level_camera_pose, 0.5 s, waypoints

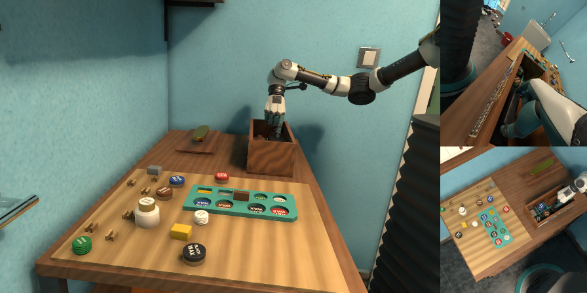R 233 305 1104, -1 100 0, -13 0 -99, 50, tips 15 3 124, 15 93 125, 6 45 63, -10 43 56, -22 42 51. Base. Camera 395, 2 32 95, 100 -5 0
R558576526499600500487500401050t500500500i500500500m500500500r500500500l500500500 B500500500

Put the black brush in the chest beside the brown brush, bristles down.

R558583526499600500487500401035t502519500i500482501r500499501
